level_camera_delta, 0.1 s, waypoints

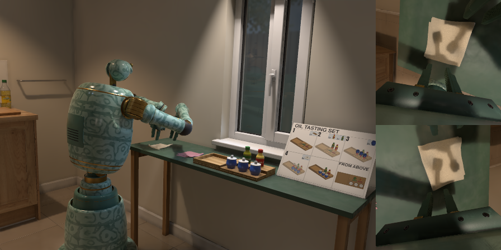R -86 469 2177, -28 95 16, -69 -31 66, 27. L -202 454 2114, -17 95 27, 70 31 -64, 32. Base. Camera 1314, 1 17 99, 100 -3 0

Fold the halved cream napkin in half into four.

R499499501495500493500 L463488530493500497502 B500500500
